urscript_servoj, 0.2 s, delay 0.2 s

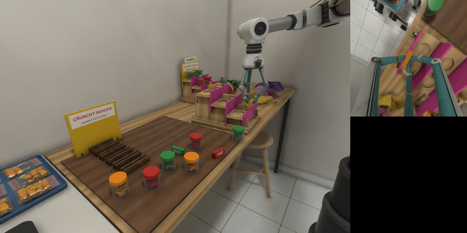R joints 76 70 -88 119 -99 84 -134, 380 -274 118, -2 -1 -100, 100 5 -2, 6, tips 0 -16 199, 7 4 198, -3 4 199. Torso joints 413. Base. Camera 112 537 370, 62 -70 -36, -76 -65 -6
servoj([1.3256, 1.2293, -1.5275, 2.0705, -1.7365, 1.4590, -2.3433])
rq_move(246)
set_thumb([0.000, -0.016, 0.199])
set_index([0.007, 0.004, 0.198])
set_middle([-0.003, 0.004, 0.199])
set_torso([0.413])
set_base([0.000, 0.000, 0.0000])

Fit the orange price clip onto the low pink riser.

servoj([1.3082, 1.2391, -1.5294, 2.0548, -1.7317, 1.4286, -2.3356])
rq_move(248)
set_thumb([-0.001, 0.004, 0.192])
set_index([0.000, -0.005, 0.194])
set_middle([0.007, -0.016, 0.190])
